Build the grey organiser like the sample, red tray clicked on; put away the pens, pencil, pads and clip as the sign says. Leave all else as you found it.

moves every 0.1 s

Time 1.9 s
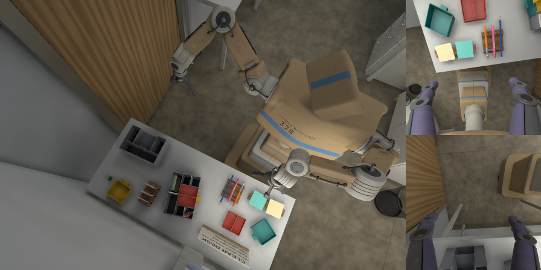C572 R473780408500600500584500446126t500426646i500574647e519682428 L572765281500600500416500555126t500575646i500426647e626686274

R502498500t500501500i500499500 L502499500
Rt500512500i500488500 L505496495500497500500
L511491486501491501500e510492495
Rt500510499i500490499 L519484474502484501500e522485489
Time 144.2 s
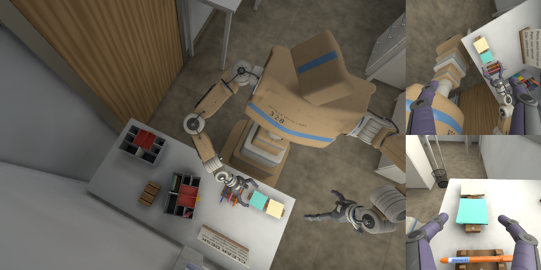C572 R562811271571558460451500413092t500445646i500554647e490745345 L611732258480596520421497439126t500575646i500426647e673671271

R503508500
R506517498
R508523497
R508522497499500500500
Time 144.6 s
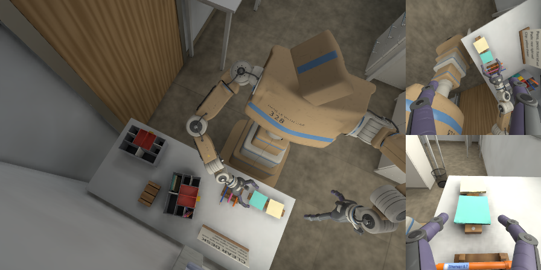C572 R564817270571558460451500413092t500445646i500554647e494748344 L611732258480596520421497439126t500575646i500426647e673671271

R506515499
R502505500500500500500
hold
R499498501
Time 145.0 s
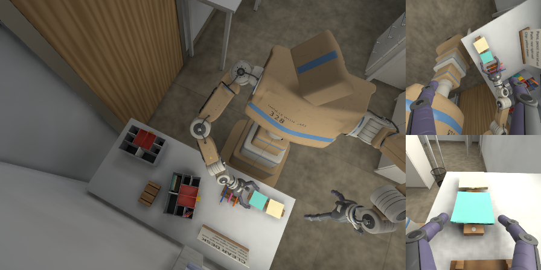C572 R565821269572557460451500413092t500445646i500554647e497751343 L611732258480596520421497439126t500575646i500426647e673671271

hold
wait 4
Rt500507500i500496499
hold
Ri500496500
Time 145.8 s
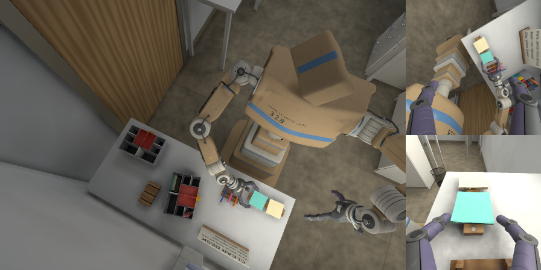C572 R565821269571558460451500413082t500451646i500550646e497751343 L611732258480596520421497439126t500575646i500426647e673671271

Rt500501500i500494500
hold
Rt500501500i500495500
Rt500503500i500495500
Ri500495500
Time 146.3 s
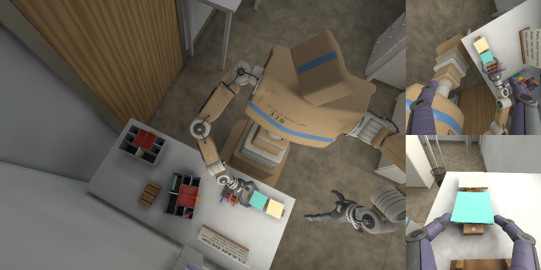C572 R565821269571558460451500413074t500453646i500544646e497751343 L611732258480596520421497439126t500575646i500426647e673671271

Rt500503500i500495500
Rt500506500i500488499
Rt500516499i500476496
Rt500524497i500466492
hold
Rt500526496i500465492
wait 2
R499486502
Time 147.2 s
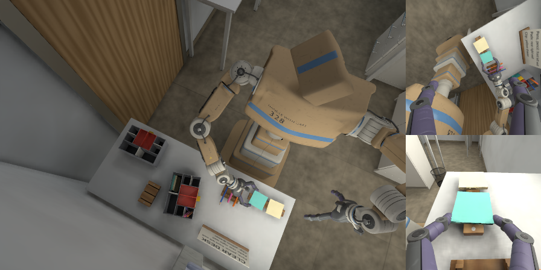C572 R565821269571558460451500413070t500455646i500541646e497751343 L611732258480596520421497439126t500575646i500426647e673671271

R496473503499499501500
R484466508495497506500e477474507
R469464514490495512500
R458466519488494516500
